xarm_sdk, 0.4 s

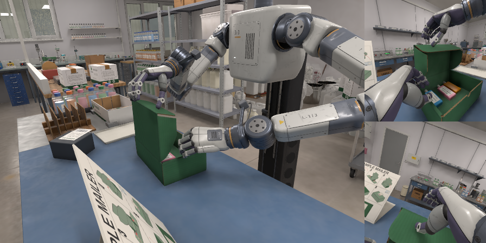R 577 117 258, 41 43 -80, 86 10 50, 59, tips 15 9 125, 21 84 126, 4 84 125, -13 84 122, -27 86 109. L 477 185 109, 22 -71 -67, -90 12 -42, 20, tips 15 -30 124, 21 -65 126, 4 -65 126, -12 -66 122, -27 -67 109. Base. Camera 743 761 428, -37 -86 -35, -91 41 -5
right.set_servo_cartesian([576.5, 117.3, 258.0, 148.2, -19.3, 108.3])
right.set_gripper_position(526)
right.move_thumb(15.3, 9.4, 124.8)
right.move_index(21.1, 84.0, 125.6)
right.move_middle(4.2, 83.7, 125.1)
right.move_ring(-12.7, 84.3, 121.7)
right.move_little(-27.1, 86.5, 109.2)
left.set_servo_cartesian([477.3, 185.0, 109.3, -147.8, -37.4, -118.8])
left.set_gripper_position(179)
left.move_thumb(15.2, -29.5, 124.0)
left.move_index(20.6, -64.7, 125.6)
left.move_middle(4.1, -64.7, 125.6)
left.move_ring(-12.1, -65.7, 121.5)
left.move_little(-27.5, -67.2, 109.0)
base.move(0.0, 0.0, 0.0)

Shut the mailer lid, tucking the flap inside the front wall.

right.set_servo_cartesian([576.7, 118.0, 254.4, 148.2, -19.2, 108.2])
right.set_gripper_position(536)
right.move_thumb(14.4, 7.6, 124.7)
right.move_index(21.1, 84.2, 125.6)
right.move_middle(4.2, 83.9, 125.1)
right.move_ring(-12.7, 84.5, 121.7)
right.move_little(-27.1, 85.6, 109.3)
left.set_servo_cartesian([475.7, 184.0, 101.7, -147.8, -37.4, -119.4])
left.set_gripper_position(184)
left.move_thumb(15.4, -29.3, 124.0)
left.move_index(20.6, -65.4, 125.4)
left.move_middle(4.1, -64.5, 125.5)
left.move_ring(-12.2, -65.9, 121.6)
left.move_little(-27.0, -67.5, 109.0)
